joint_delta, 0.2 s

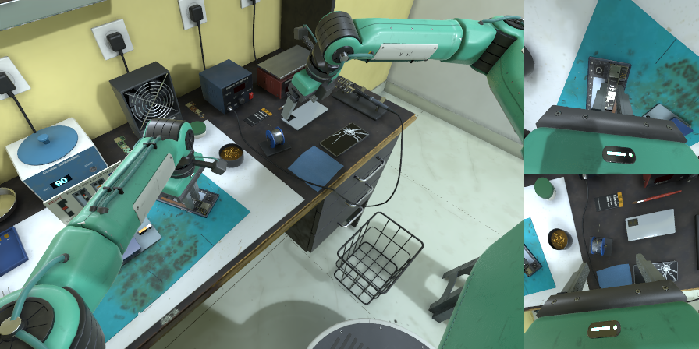R joints 91 61 -82 113 -104 87 -120, 597 -321 153, 35 -5 -94, -14 -99 0, 90. L joints 91 11 -102 70 95 -80 -103, 675 2 22, -1 -1 -100, -32 95 0, 18. Torso joints 485. Base. Camera 271 200 621, 42 -48 -77, -76 -65 -2

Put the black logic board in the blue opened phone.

R497501498501497497501500 L496499497498498505500497 T503 B500500500
